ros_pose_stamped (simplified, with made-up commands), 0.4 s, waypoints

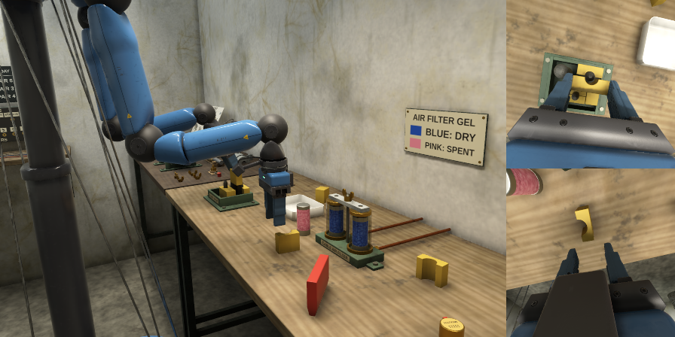R 399 -404 99, 0 1 -100, -11 -99 -1, 46. L 466 38 130, 43 0 -90, 1 -100 0, 59. Base. Camera -24 -1248 451, 39 89 -23, 91 -41 -5
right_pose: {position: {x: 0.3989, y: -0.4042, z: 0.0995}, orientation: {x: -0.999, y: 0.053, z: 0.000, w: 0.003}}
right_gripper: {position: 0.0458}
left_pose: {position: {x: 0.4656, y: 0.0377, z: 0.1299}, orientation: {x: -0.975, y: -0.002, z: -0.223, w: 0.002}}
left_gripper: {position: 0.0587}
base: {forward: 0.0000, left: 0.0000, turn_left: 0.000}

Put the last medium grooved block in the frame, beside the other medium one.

right_pose: {position: {x: 0.4002, y: -0.4017, z: 0.0644}, orientation: {x: -0.999, y: 0.046, z: -0.002, w: -0.002}}
left_pose: {position: {x: 0.4679, y: 0.0377, z: 0.1040}, orientation: {x: -0.975, y: -0.002, z: -0.223, w: 0.002}}
left_gripper: {position: 0.0487}
base: {forward: 0.0000, left: 0.0001, turn_left: 0.000}
